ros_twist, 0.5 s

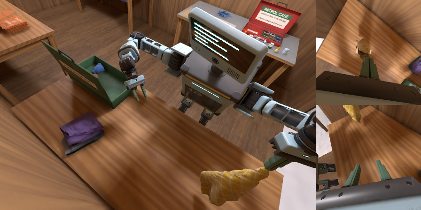R 381 -285 238, 25 71 -66, 94 -33 0, 46. L 501 305 504, 23 -1 -97, 35 -93 9, 2. Base. Camera 822 49 941, -53 -26 -81, -57 81 11

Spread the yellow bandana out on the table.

right_twist: {linear: {x: 0.000, y: 0.000, z: 0.000}, angular: {x: 0.00, y: 0.00, z: 0.00}}
right_gripper: {position: 0.046}
left_twist: {linear: {x: -0.011, y: 0.004, z: 0.000}, angular: {x: 0.16, y: 0.01, z: -0.65}}
left_gripper: {position: 0.002}
cmd_vel: {linear: {x: 0.000, y: 0.000}, angular: {z: 0.000}}
